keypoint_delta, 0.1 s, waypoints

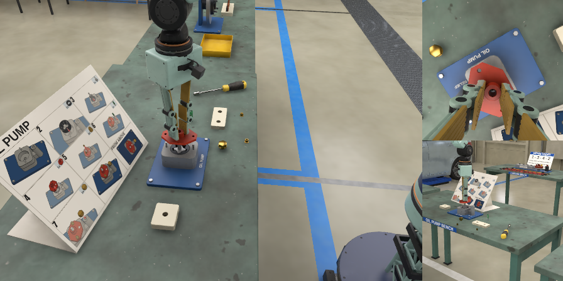R -82 559 742, 0 100 0, -69 0 -73, 27. Camera 691, 1 63 78, 100 -2 0

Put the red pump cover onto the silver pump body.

R500512500482499480518499519
